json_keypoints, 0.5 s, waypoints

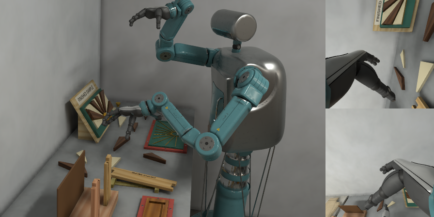R 499 64 1355, 39 77 -50, 91 -42 6, 96, tips 15 -12 123, 21 106 124, 4 106 125. L 601 155 925, 53 38 -76, -79 55 -27, 96, tips 15 12 123, 21 -106 124, 4 -106 125. Base. Camera 604 1552 1529, -13 -93 -34, -99 11 7
{"right": {"points": [452.3, -29.1, 1414.5, 446.7, 88.0, 1351.1, 551.8, 39.4, 1358.3], "thumb": [15.0, -12.0, 123.1], "index": [21.2, 105.6, 124.2], "middle": [4.0, 106.3, 125.3]}, "left": {"points": [538.3, 109.2, 1016.4, 555.7, 186.6, 909.3, 647.2, 122.6, 940.7], "thumb": [15.2, 12.0, 123.1], "index": [21.2, -105.7, 124.2], "middle": [4.1, -106.2, 125.3]}, "base": [0.0, 0.0, 0.000]}

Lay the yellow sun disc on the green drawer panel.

{"right": {"points": [452.2, -29.2, 1414.5, 446.6, 88.0, 1351.2, 551.7, 39.5, 1358.3]}, "left": {"points": [535.4, 98.0, 973.5, 517.6, 182.3, 871.8, 617.6, 123.5, 871.7], "thumb": [15.1, 11.9, 123.1], "index": [21.2, -105.6, 124.3], "middle": [4.0, -106.1, 125.3]}, "base": [-0.2, 0.0, 0.000]}
